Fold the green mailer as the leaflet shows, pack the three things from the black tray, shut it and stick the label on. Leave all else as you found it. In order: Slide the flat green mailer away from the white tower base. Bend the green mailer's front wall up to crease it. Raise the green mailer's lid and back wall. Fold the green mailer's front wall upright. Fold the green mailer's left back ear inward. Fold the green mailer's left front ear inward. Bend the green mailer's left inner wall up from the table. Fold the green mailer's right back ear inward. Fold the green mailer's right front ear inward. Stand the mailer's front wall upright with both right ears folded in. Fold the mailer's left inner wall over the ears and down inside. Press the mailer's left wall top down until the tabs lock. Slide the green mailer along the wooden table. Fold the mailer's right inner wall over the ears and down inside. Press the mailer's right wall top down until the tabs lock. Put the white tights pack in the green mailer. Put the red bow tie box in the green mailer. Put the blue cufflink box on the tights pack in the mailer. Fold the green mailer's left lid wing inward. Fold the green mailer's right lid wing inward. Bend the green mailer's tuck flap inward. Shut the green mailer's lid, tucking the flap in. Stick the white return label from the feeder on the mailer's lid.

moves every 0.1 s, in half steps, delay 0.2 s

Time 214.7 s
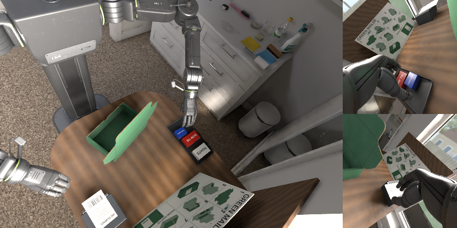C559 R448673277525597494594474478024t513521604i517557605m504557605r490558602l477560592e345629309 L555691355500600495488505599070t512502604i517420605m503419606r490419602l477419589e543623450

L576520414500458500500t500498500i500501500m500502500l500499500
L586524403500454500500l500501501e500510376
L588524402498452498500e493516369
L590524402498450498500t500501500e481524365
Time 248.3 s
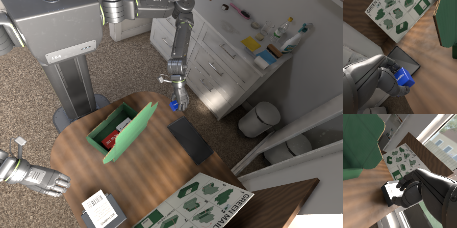C559 R448673277525597494594474478024t513521604i517557605m504557605r490558602l477560592e345629309 L543695375497600505450494587037t513488604i518438605m503438605r489438602l476439592e539626465

L362498510511510506500e512490455
L362500486507502505500
L372500457502490502500
L384500433496478497500
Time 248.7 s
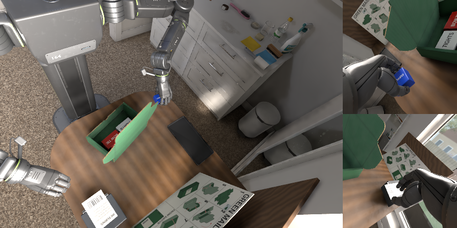C559 R448673277525597494594474478024t513521604i517557605m504557605r490558602l477560592e345629309 L522694379495599512455487589037t513488604i518438605m503438605r489438602l476439592e541626462

L396500413493468495500e516498306
L404500398489464494500e493486286
L409500393487460494500e465468274
L415502394485460491500e441452282
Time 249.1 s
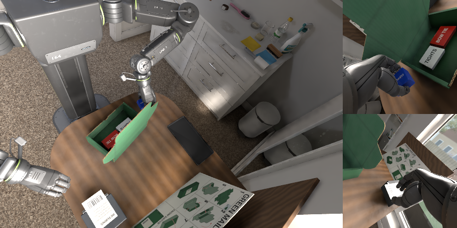C559 R448673277525597494594474478024t513521604i517557605m504557605r490558602l477560592e345629309 L505695366496599509443490581037t513488604i518438605m503438605r489438602l476439592e543625434

L427522408485464491500e426462308
L442544427489472494500e422482344
L463564455492482497500e433496387
L481570478e445498419
